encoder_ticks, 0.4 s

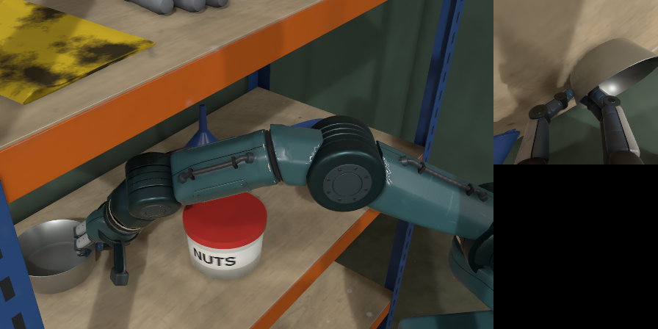R joints -23 -61 55 52 -32 44 -1, 333 602 34, 42 47 -78, -30 88 37, 3, tips 0 -9 122, 10 8 124, -10 8 124. Torso joints 669. Camera -325 445 620, 82 -9 -56, -11 -99 1
1788,1354,2678,2634,1681,2552,2039,3,0,-9,122,10,8,124,-10,8,124,669

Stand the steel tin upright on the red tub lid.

1780,1362,2660,2632,1692,2569,2024,0,0,9,113,10,-6,117,-10,-7,116,669
